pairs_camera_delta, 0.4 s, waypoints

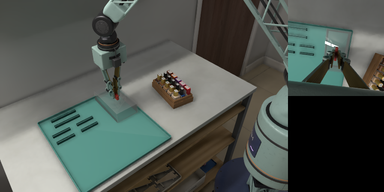R -138 -18 1172, 2 77 64, 79 -40 46, 13. Base. Camera 827, -2 -77 -64

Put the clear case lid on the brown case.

position x=+1 y=-15 z=-12 grip=-5 | base forward=+0 left=+0 turn_left=+0.0
